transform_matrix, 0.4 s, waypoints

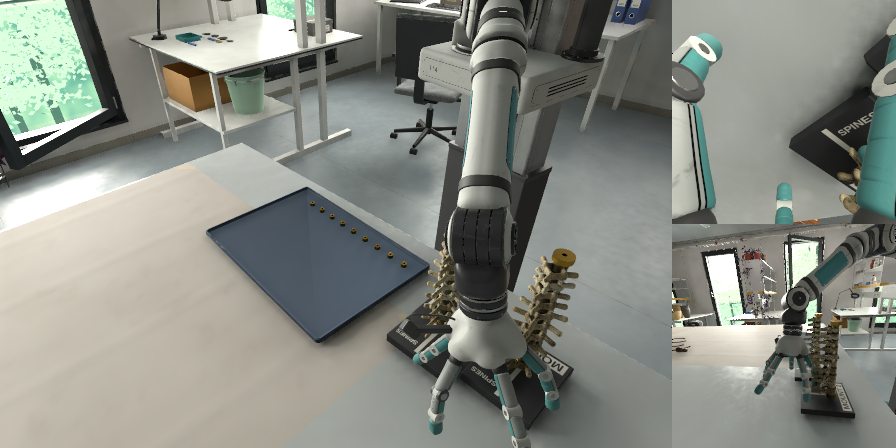R 608 542 60, 5 29 -96, -99 15 0, 156, tips 0 -86 147, 112 -36 130, 50 70 147, -50 70 147, -109 -35 133. Base. Camera 974 721 626, -45 -68 -59, -83 56 -2
matrix: -0.147 -0.988 0.045 0.608 -0.945 0.154 0.287 0.542 -0.291 0.000 -0.957 0.060; gripper: 0.156; thumb: 0.000 -0.086 0.147; index: 0.112 -0.036 0.130; middle: 0.050 0.070 0.147; ring: -0.050 0.070 0.147; little: -0.109 -0.035 0.133
base: 0.000 0.000 0.000

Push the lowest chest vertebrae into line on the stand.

matrix: -0.147 -0.988 0.045 0.609 -0.945 0.153 0.288 0.547 -0.291 -0.001 -0.957 0.059; index: 0.113 -0.037 0.129; little: -0.113 -0.036 0.129
